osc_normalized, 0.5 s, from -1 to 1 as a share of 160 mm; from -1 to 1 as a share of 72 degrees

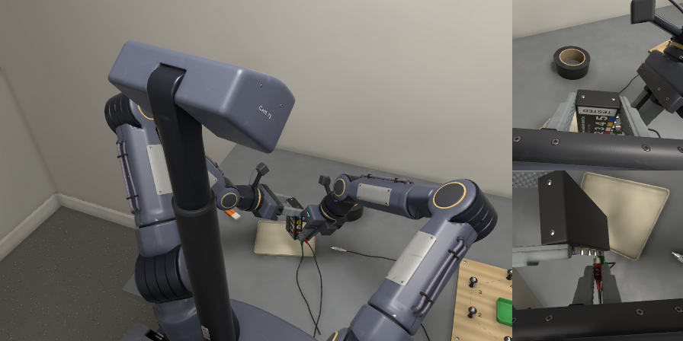R 448 89 116, -14 47 -87, 74 -53 -41, 10. L 482 146 174, 68 -51 -52, -55 -83 10, 55. Base. Camera -306 -289 1030, 64 45 -63, 54 -84 -5

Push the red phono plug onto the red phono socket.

[0.050, 0.076, -0.007, 0.027, -0.006, -0.015, 0.99, -0.026, -0.042, 0.007, -0.049, 0.029, -0.013, 0.19, 0.000, 0.000, 0.000]
